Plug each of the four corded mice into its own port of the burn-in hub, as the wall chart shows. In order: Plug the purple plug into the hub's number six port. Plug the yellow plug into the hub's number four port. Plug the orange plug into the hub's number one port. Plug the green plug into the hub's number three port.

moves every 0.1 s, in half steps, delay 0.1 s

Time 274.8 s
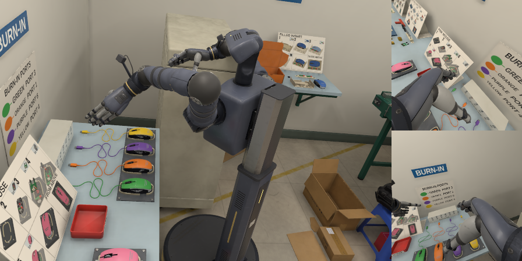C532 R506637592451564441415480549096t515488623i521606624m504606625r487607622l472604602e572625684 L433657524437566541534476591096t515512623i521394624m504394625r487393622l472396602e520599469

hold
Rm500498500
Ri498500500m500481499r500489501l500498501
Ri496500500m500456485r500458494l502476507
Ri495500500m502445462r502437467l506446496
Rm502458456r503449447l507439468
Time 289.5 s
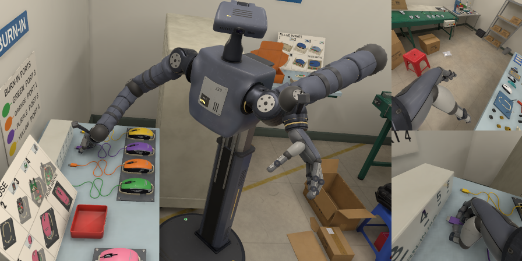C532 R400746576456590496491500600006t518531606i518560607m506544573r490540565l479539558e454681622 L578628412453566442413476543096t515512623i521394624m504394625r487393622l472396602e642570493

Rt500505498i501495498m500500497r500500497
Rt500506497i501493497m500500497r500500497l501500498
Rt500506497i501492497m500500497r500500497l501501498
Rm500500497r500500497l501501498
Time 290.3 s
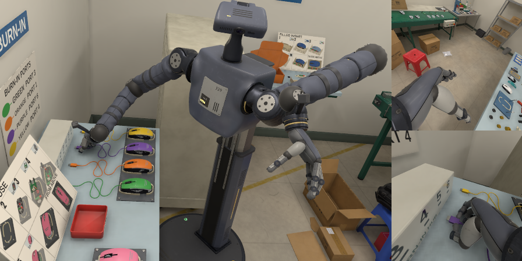C532 R400745576456590496491500600005t518532606i519560608m506544566r491540559l479540553e454681622 L578628412453566442413476543096t515512623i521394624m504394625r487393622l472396602e642570493

R506472505m500501498r499501498e512504513
R511462512t501513493i502486492m500501498e508492521
R509460533t501508496i502490495m500501498r500501498l500501499
R507466552t500508496r500501499
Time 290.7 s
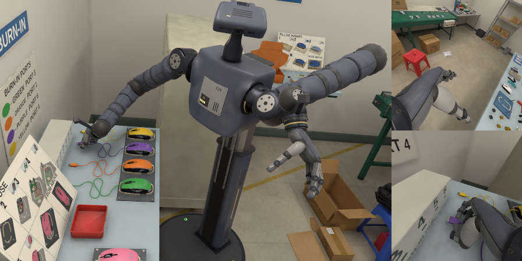C532 R402738580456590496491500600004t518533606i523559608m506545563r490541557l479541551e456679627 L578628412453566441413476543096t515512623i521394624m504394625r487393622l472396602e642570493

R500482557
R492496553r499502499
R485502536t501507496
R482502519i501491495
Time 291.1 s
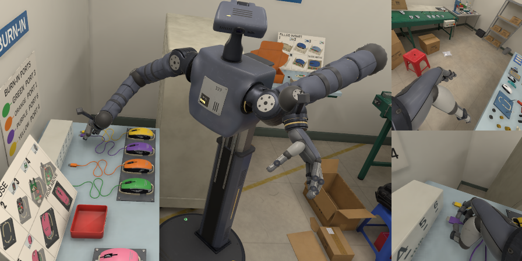C532 R401736591456589496491500600005t518533606i519560609m506545562r490543556l478542551e456672636 L578628412453566442413476543096t515512623i521394624m504394625r487393622l472396602e642570493

R486502505
R491500502
hold
hold
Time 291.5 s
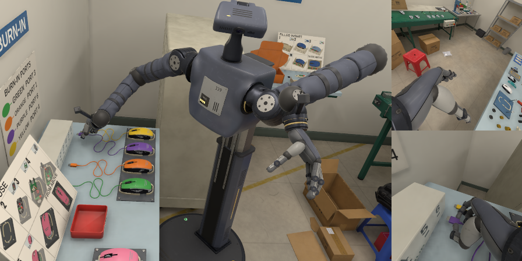C532 R399736591456590496491500600005t518533606i519560609m506545562r489543556l478542551e456672635 L578628412453566442413476543096t515512623i521394624m504394625r487393622l472396602e642570493

hold
hold
R492500499500502500500
R483500498
R479500498500502500500
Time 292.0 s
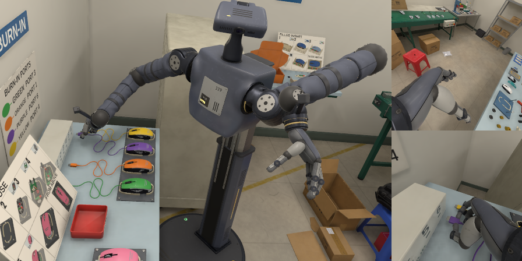C532 R397736591456590497492500600005t518533606i519560609m506545562r489543556l478542551e455672635 L578628412453566442413476543096t515512623i521394624m504394625r487393622l472396602e642570493

R480500497500502500500
R483500498500502500500
R489500498
R492500499
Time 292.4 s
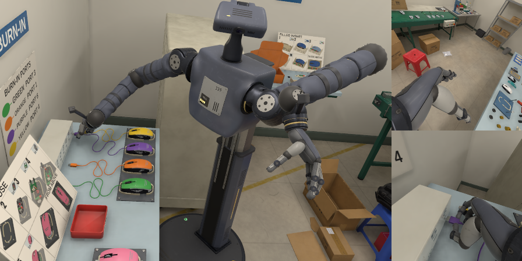C532 R393736591456590497493500600005t518533606i519560609m506545562r489543556l478542551e455673633 L578628412453566442413476543096t515512623i521394624m504394625r487393622l472396602e642570493

R493500500500502500500
R494500499500504500500
R496500498t501508496i502490494
R496500498500504500500t501511495i502487493
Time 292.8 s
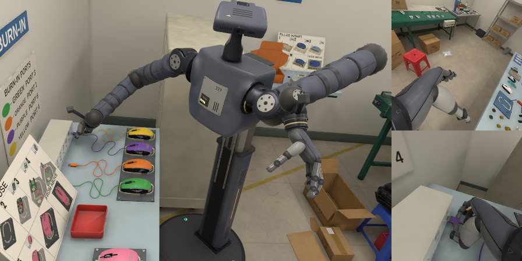C532 R392736591456590498495500600005t518533606i519560608m506545562r489543556l478542551e454674631 L578628412453566442413476543096t515512623i521394624m504394625r487393622l472396602e642570493

R493500498t501513493i502485491
R493500498500504500500t502516492i503483490
R493500498t502518490i503481487
R491502494498502501500t503520489i501479485
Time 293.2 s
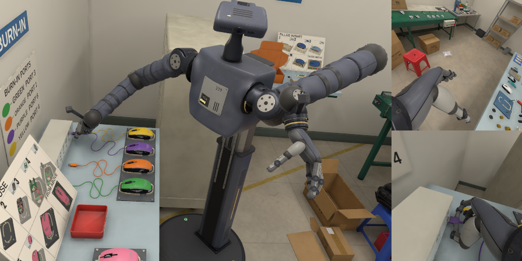C532 R391736590456590499498500600005t517533606i518560609m506545562r489543556l478542551e454675630 L578628412453566441413476543096t515512623i521394624m504394625r487393622l472396602e642570493

R489502496501504502500t504523486i505477483
R488500497t504525484i506475481
R484498499500502500500
R482500499
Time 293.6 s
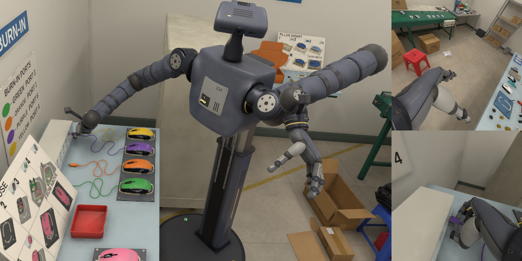C532 R391737590456590501500499600005t518533607i518560609m506545562r489543556l478542551e454676628 L578628412453566442413476543096t515512623i521394624m504394625r487393622l472396602e642570493

R479500498
R480500497
R479500496498500501500
hold
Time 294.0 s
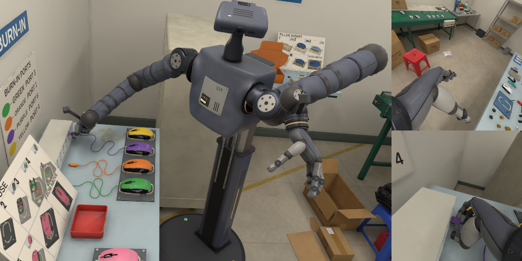C532 R389737590456590501500499600004t516533606i518560609m506545562r489543556l478542551e453676628 L578628412453566441413476543096t515512623i521394624m504394625r487393622l472396602e642570493

hold
hold
hold
R493500498t504518490i505479487
R500500500t501507497i501492496
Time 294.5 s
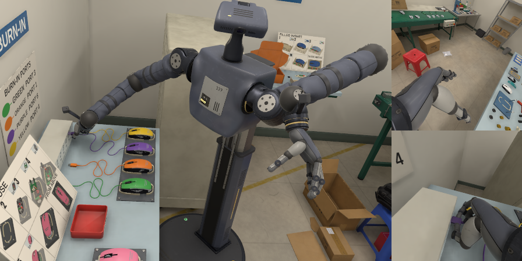C532 R389737590455589500501500600004t515534606i518560609m506545562r489543556l478542551e453676628 L578628412453566441413476543096t515512623i521394624m504394625r487393622l472396602e642570493

Rt500499500i500501500
Rt500498500i500502500
Rt500496500i499503500
R500502500t500495501i499504500
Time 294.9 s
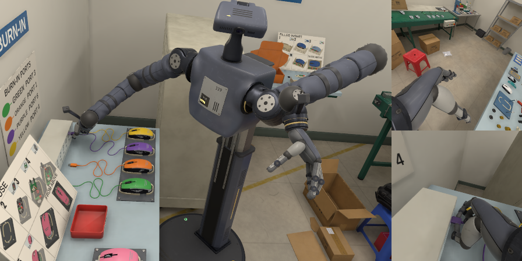C532 R389737590455589500500500600007t515532606i518563609m506545562r489543556l478542551e453676628 L578628412453566441413476543096t515512623i521394624m504394625r487393622l472396602e642570493

Rt501495500i500505499m500499505r500498504l500498504
Rt502498501i500503499m500499506l500499503
Rt502499500i500501499m500500506r500498507l501498506
Rm500500506r500500504l501499504
